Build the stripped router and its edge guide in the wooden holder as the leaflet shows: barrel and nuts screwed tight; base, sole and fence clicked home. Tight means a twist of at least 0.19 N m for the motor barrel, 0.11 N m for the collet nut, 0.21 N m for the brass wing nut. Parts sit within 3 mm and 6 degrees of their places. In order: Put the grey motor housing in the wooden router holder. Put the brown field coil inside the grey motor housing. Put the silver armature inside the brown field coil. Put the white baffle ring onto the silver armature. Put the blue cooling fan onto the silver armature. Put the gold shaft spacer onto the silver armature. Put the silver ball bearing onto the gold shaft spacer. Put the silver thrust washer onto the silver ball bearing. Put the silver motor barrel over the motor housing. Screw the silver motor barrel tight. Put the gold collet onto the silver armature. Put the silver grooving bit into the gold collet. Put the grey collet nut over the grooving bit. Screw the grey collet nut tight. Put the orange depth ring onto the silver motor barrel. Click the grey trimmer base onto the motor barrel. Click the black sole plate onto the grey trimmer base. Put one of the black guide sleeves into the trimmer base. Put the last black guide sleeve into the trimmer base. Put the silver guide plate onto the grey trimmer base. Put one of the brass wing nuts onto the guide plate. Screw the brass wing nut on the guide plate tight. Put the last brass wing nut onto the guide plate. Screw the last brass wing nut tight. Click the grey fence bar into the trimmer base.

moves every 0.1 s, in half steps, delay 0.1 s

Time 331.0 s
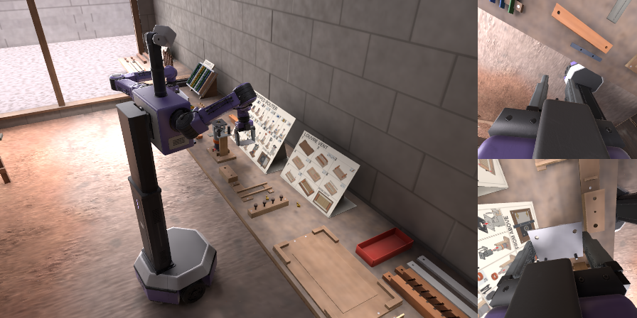C532 R506738676507599486411500454089e506642611 L385726787500600500572500430034e313672744

R414422595511500507500
R406430594511500507500
R402436595511498507500
R398440595511500507500
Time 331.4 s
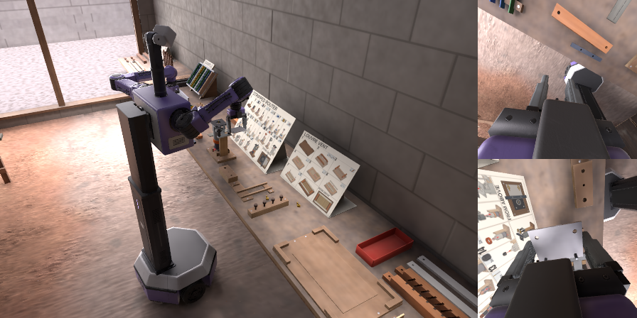C532 R493726691504600492411500454089e501638619 L385726787500600500572500430034e313672744

R398446593511500507500
R405470584511500507500
R419498572509498505500
R444528548
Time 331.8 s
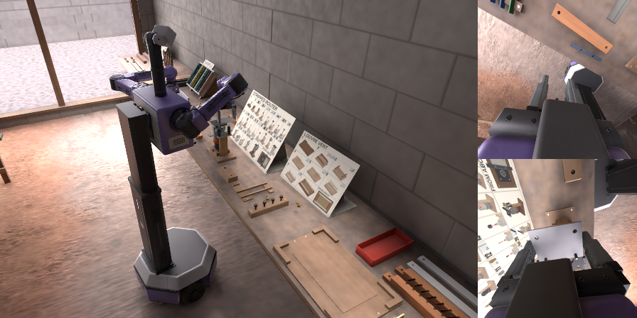C532 R477719706501600497411500454089e496637629 L385726787500600500572500430034e313672744

R471542526505500503500
R489538510
hold
R500510500502500500500
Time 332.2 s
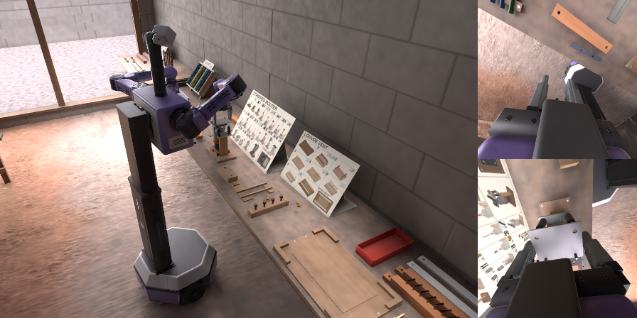C532 R472724711500600499412499453089e494640635 L385726787500600500572500430034e313672744

hold
R500500500
hold
hold
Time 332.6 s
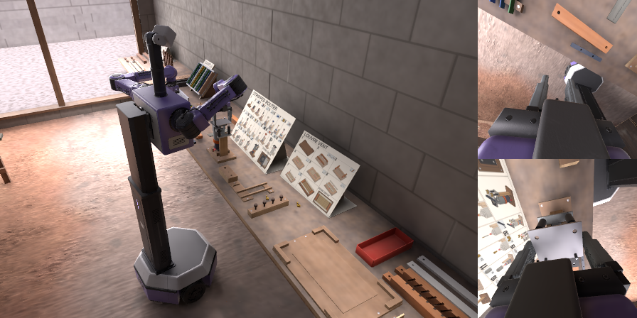C532 R472725711500600500412500453089e495641635 L385726787500600500572500430034e313672744

R502502498
R502506498
R502510498
R500510498
R500508498
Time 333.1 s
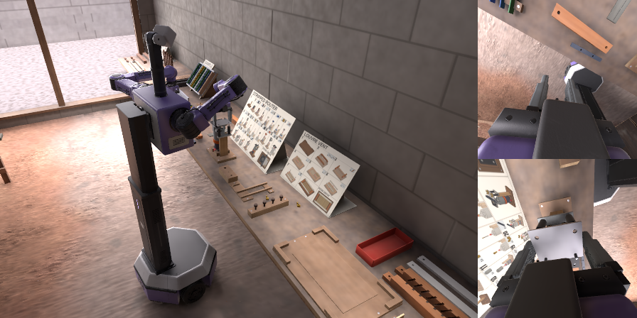C532 R472726710500600500412500453089e495641635 L385726787500600500572500430034e313672744

R500508498
R500508498
hold
R500504500
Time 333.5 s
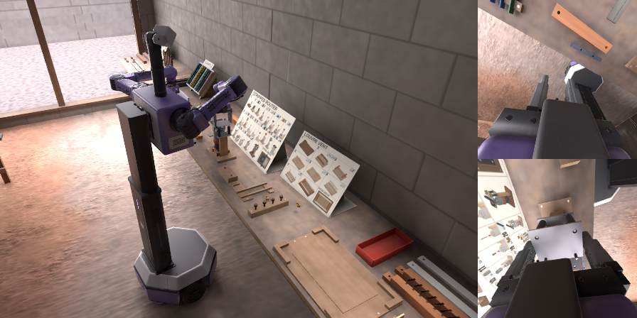C532 R472727710500600500412500453089e495642635 L385726787500600500572500430034e313672744

hold
hold
hold
R500510498e496498503
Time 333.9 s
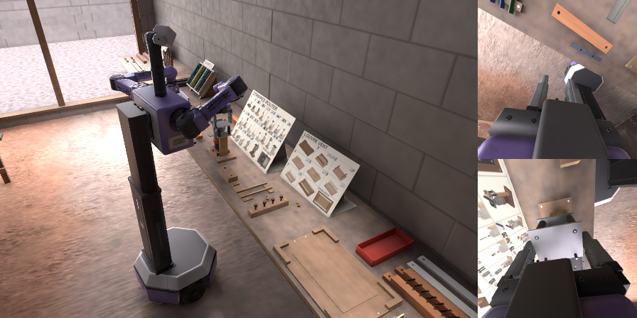C532 R472728710500600500412500453089e495642636 L385726787500600500572500430034e313672744

R500520498
R500522500
R500518500
hold
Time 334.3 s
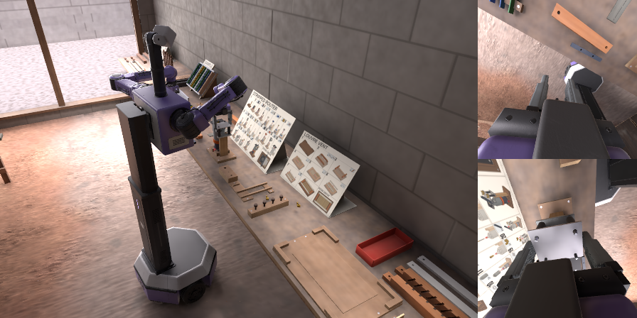C532 R472730710500600500412500453089e495643636 L385726787500600500572500430034e313672744

hold
hold
R500502500500500500510
hold
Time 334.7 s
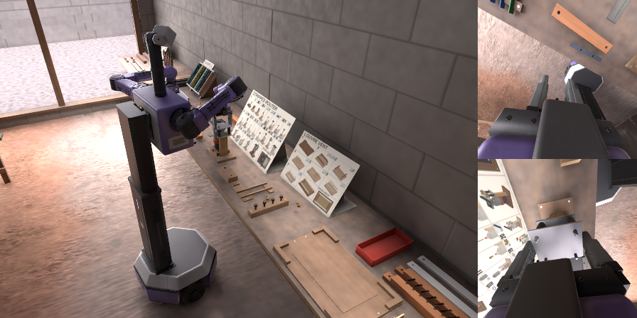C532 R472731710500600500412500453089e495643636 L385726787500600500572500430034e313672744

R500502500
hold
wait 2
R500480498
R503460494
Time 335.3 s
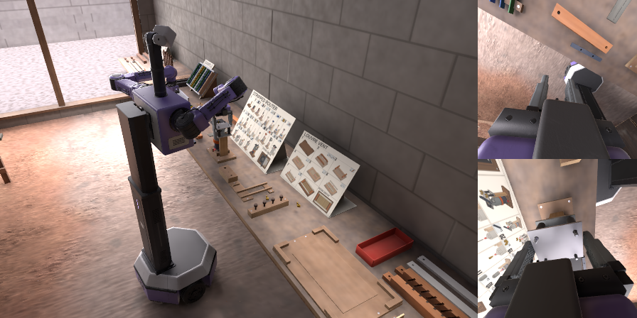C532 R472731710500600500412500453094e495643637 L385726787500600500572500430034e313672744

R516444473500502500500
R535446447500504500500
R553472420500506500500
R567504400500506500500
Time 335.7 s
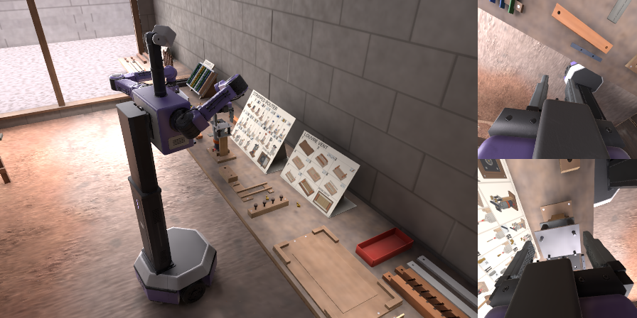C532 R475724706500600500411500454094e496639632 L385726787500600500572500430034e313672744

R574532391498508500500
R575546386498508500500
R573554387498508500500
R571558387498508500500e527514401
